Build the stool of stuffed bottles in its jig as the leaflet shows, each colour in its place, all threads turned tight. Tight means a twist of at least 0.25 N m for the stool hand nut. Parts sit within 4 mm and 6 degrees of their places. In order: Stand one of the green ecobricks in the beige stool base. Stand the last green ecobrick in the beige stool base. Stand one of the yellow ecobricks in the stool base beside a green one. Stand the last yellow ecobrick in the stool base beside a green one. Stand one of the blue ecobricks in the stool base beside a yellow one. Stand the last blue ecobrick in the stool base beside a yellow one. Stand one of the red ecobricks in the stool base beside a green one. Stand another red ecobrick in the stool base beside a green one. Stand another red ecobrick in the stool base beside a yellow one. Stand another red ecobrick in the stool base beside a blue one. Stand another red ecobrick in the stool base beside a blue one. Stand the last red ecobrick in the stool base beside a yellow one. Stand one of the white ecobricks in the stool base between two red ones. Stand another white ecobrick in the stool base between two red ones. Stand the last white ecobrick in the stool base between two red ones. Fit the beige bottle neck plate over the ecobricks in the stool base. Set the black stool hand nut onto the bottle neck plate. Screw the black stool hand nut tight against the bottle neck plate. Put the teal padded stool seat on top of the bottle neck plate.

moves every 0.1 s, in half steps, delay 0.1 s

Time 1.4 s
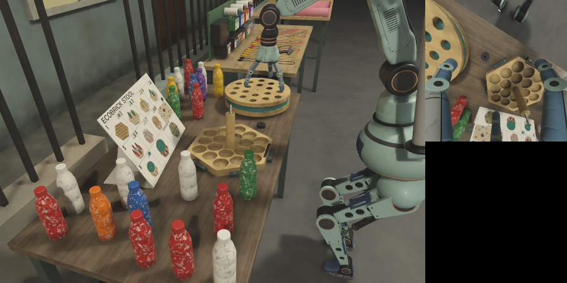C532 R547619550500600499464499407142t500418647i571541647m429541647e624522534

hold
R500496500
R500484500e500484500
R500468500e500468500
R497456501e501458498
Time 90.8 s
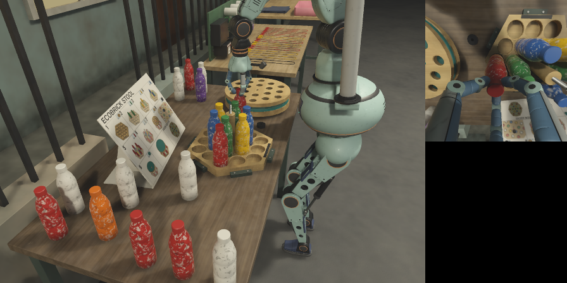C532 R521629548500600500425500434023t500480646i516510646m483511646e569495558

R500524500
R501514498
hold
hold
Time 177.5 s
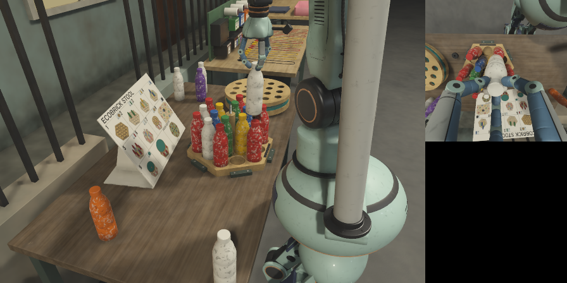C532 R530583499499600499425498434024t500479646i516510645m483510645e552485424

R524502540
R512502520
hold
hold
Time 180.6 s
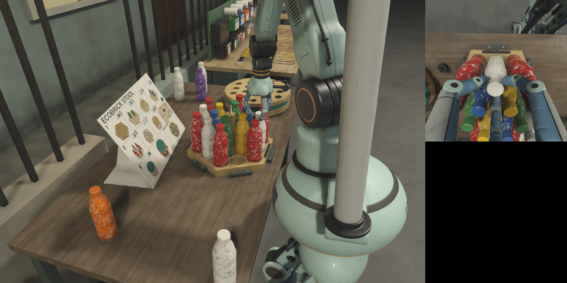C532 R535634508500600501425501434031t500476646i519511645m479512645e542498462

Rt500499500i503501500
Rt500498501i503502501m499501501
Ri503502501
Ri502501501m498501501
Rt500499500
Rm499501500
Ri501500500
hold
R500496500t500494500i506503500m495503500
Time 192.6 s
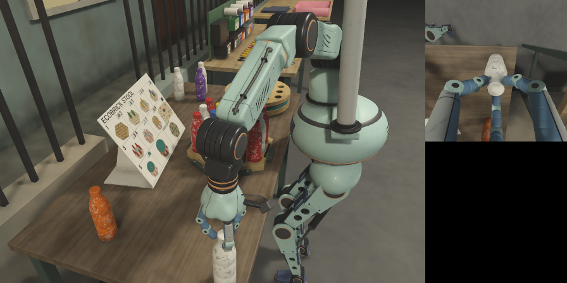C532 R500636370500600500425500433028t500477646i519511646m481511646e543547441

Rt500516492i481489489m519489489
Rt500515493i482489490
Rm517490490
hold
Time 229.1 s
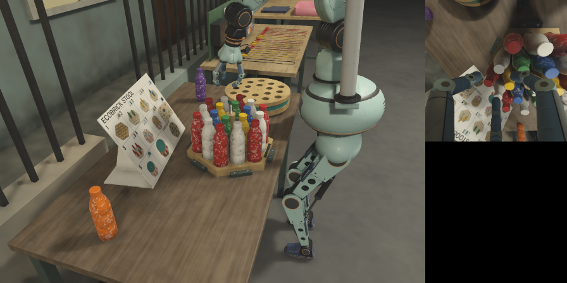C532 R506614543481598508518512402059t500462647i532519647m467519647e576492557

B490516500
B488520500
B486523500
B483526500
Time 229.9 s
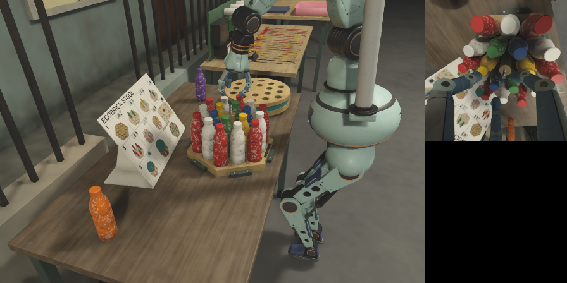C532 R511614519481598508518512402059t500462647i532519647m467519647e581492535

B478537500
B477538500
B477538500
B477537500
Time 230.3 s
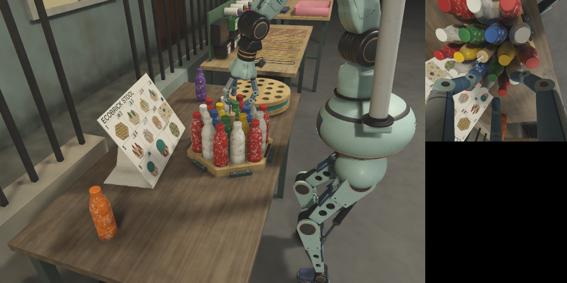C532 R515614500481598508518512402059t500462647i532519647m467519647e585492517

B477536500
B478535500
B479535501
B480532501
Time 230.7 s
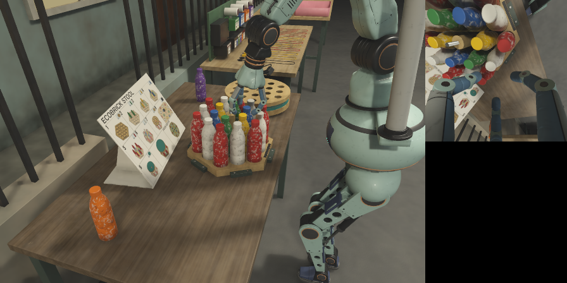C532 R520614481481598508518512402059t500462647i532519647m467519647e589492498

B481530500
B483527500
B485524500
B487521500
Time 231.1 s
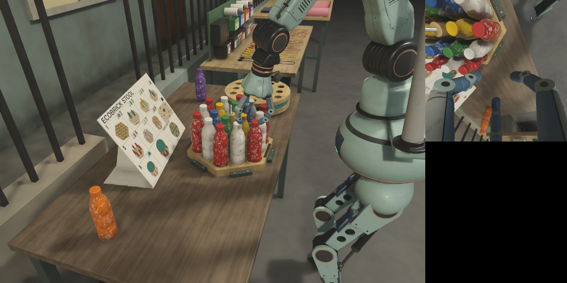C532 R523614466481598509518512402059t500462647i532519647m467519647e593492482

B490517500
B492513500
B494510500
B497506500
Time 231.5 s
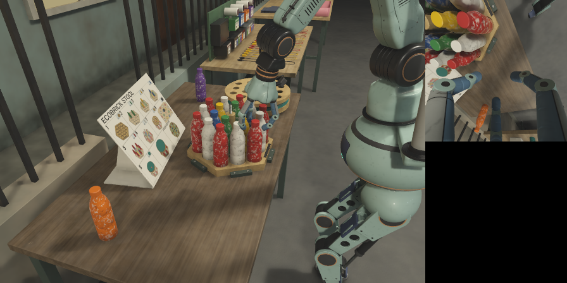C532 R524614458481598509518512402059t500462647i532519647m467519647e595492473

hold
hold
hold
hold
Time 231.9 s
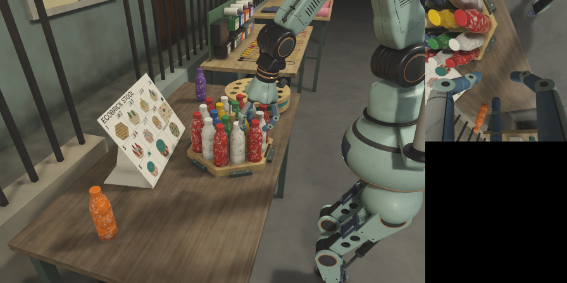C532 R524614458481598508518512402059t500462647i532519647m467519647e595492472

hold
R507502524500502500500t500491500i508505500m492505500
R517504552498504499500t500479500i519511500m482511500
R525506580497506496500t500475500i522513500m478513500
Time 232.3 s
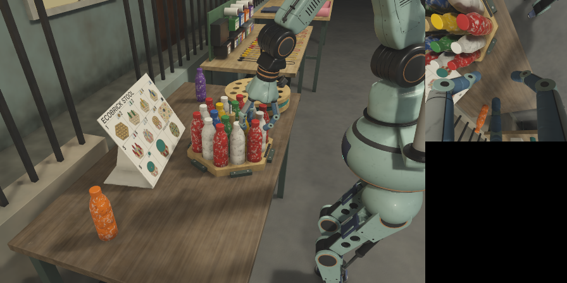C532 R526615461481598508517512402066t500458647i536520647m464521647e595492472

R530506596497508496500
R532508604499510497500
R533508607499510497500
R532508604499508497500
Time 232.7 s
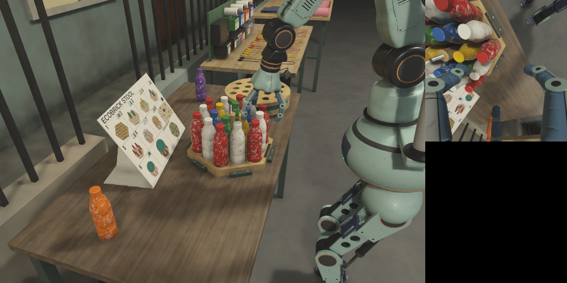C532 R532616482484598507511509401110t500437647i555532647m445532647e600491479

R532508604500508496500
R532510604500508496500
R531510606500510496500
R530510605500510496500
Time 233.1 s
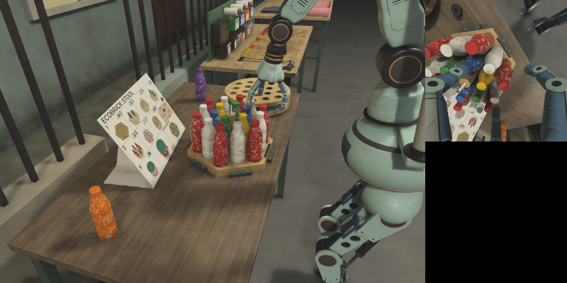C532 R539618505486599506505507400111t500436647i555532647m445532647e601490485

R529510607499508497500
R526512607499508497500
R522512610500510496500
R519514608498510495500
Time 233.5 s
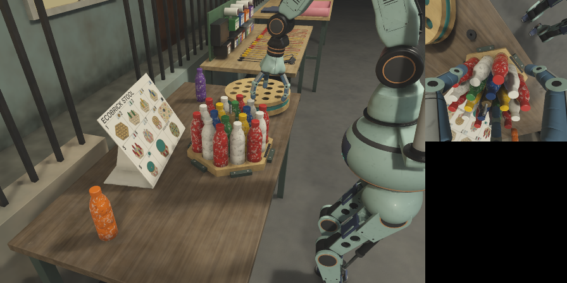C532 R545621528489599505499505400111t500436647i555532647m445532647e599492493

R515514606498510495500
R512514609500508496500
R510516608499508497500
R507516609499510497500
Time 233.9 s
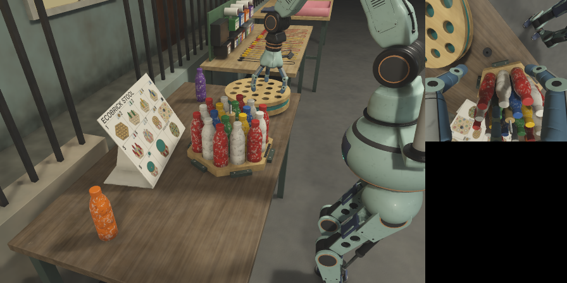C532 R548623552492600504492503400111t500436647i555532647m445532647e595497505

R504516607500510496500
R502518606500508496500
R500520609499508497500
R498518608499510497500
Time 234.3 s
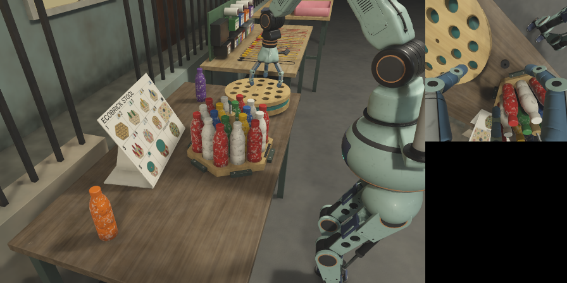C532 R549627576495600503486502401111t500436647i555532647m445532647e591506520

R498518608499510497500
R497518606499508497500
R498520608499508497500
R497520607499510497500
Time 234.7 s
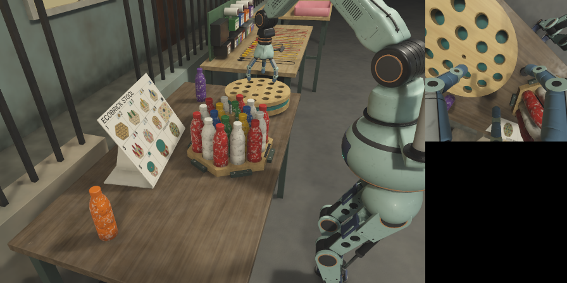C532 R549631600498600501479500402111t500436647i555532647m445532647e588520535

R497522603499510497500
R497538585501508498500
R497552560
R500550534503502499500
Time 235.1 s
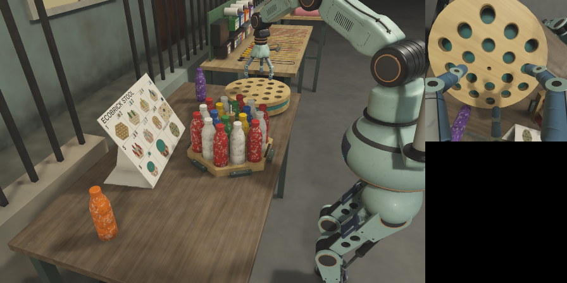C532 R548638620500600499473499404111t500436647i555532647m445532647e587540549

R500538513
R499520502
R498506499
hold
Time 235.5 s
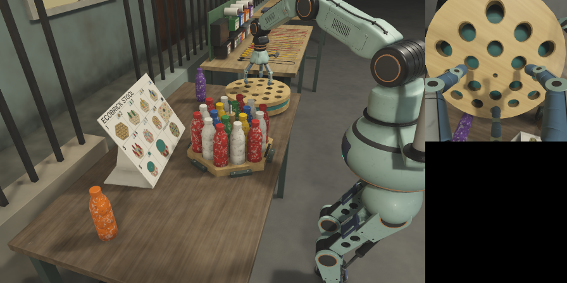C532 R548645623500600500472500404111t500436647i555532647m445532647e586549553

hold
hold
R496522500
R493544501
R492550502499500502500
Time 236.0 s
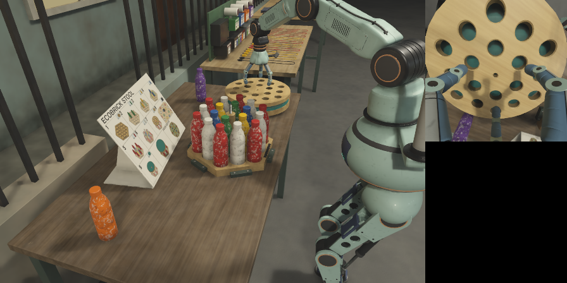C532 R548647623500600500472500404111t500436647i555532647m445532647e585550553

R495544502t500503500
R500540500t500507500i495497500m506496500
R500532500t500502500i498499500m502498500
R500518500t500507501i492496501m508495501
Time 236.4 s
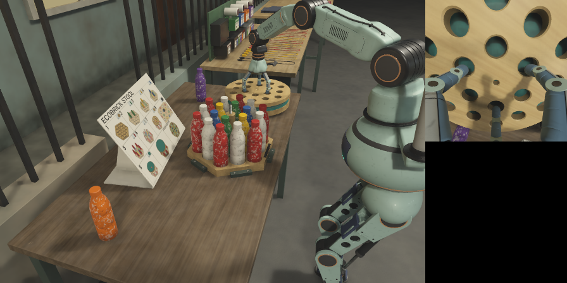C532 R547657623500600500472499404109t500439647i555532647m445532647e584558554

Rt500498500i500500499m499501500
Ri501500500m499501500
Rt500500499i497498499m503498499
Rt500504500m504498500
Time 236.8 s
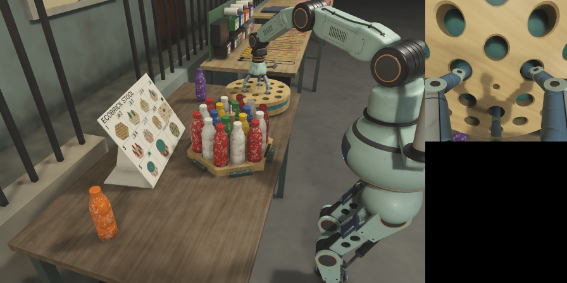C532 R546659623499600500472500404102t500441647i551530647m449530647e584559555

Rt500505500
Rt500504500i495497500m505497500
Ri495497500
Rt500502500i499500500m504498500
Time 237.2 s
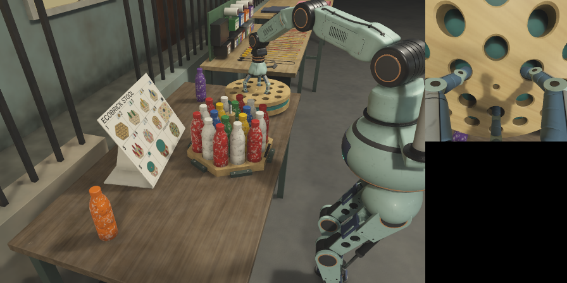C532 R547659623499600500472500404094t500445647i547527646m453527647e584559555

Rt500498500i499500500m501500500
Rt500512499i482490498m517490498
Rt500527496i465479491m534480491
Rt500538491i453473481m545474481
hold
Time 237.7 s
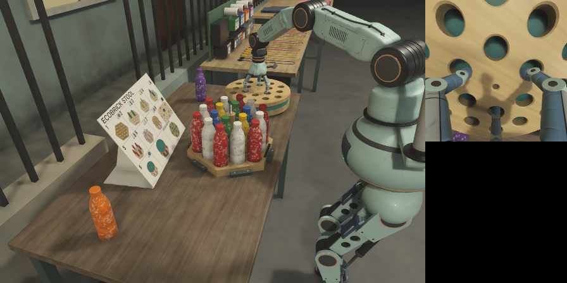C532 R547659623499600500472500404086t500447646i545526646m457525647e584559555

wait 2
R500474500
R496448498
R491418491
R486398476
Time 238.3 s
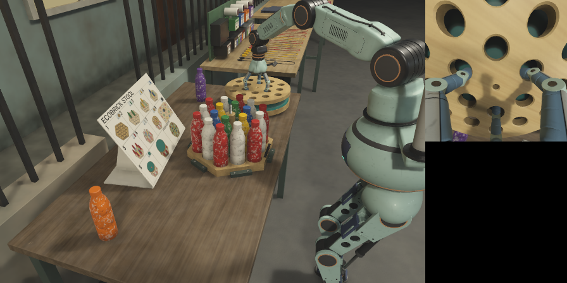C532 R546654623499600500472499404086t500447646i545526646m457525647e585556554

R474396461
R463412446500502500500
R457430433
R451442426
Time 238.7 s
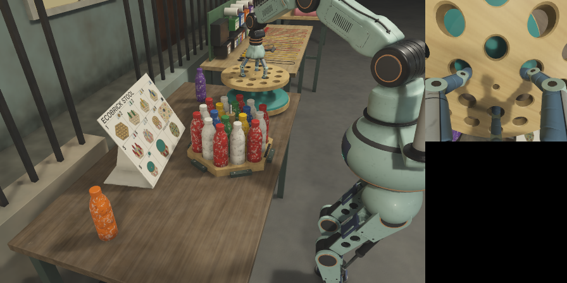C532 R541634615499600500472500404086t500447646i544526646m457525647e583539546

R446448419498502499500
R446452419
R448456415
R450460412500500500500
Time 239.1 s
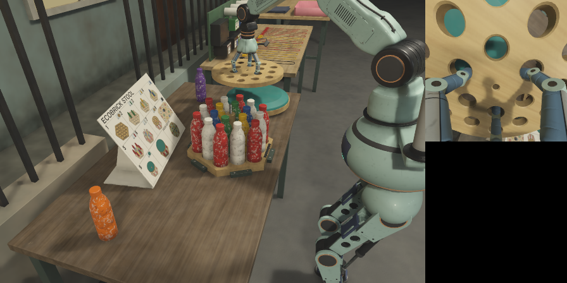C532 R530623598500600500470500404086t500447646i544526646m457525647e580527535

R454464409500502500500
R457470406
R464476403
R469482401
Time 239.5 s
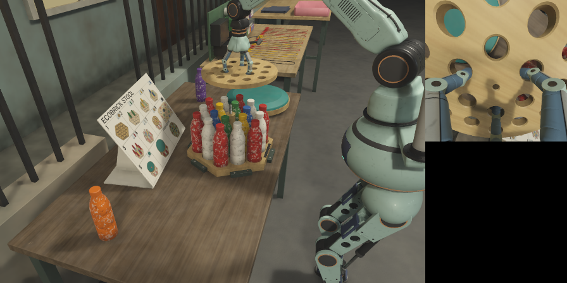C532 R520616577500600500469500405086t500447646i544526646m457525647e577518523

R473488399
R476494396499502502500
R481498396
R484504396498502499500t500535492m545476481
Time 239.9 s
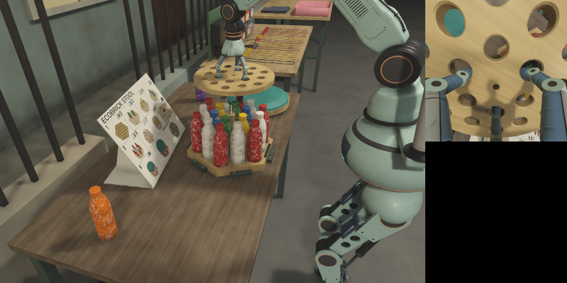C532 R514614555499600500469500405086t500447646i544526646m457525647e577511511

R488508396
R490508397
R491508404
R493506417
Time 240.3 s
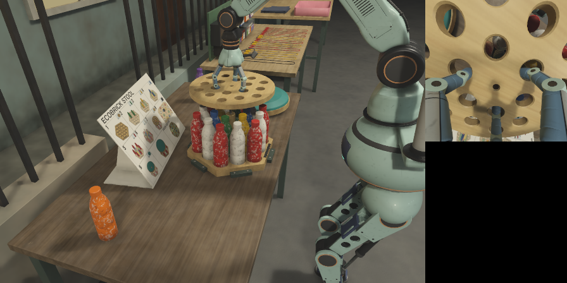C532 R511617532500600500468500405086t500447646i545526646m457525647e576507501

R494504440499502502500
R496500461
R499498481
hold
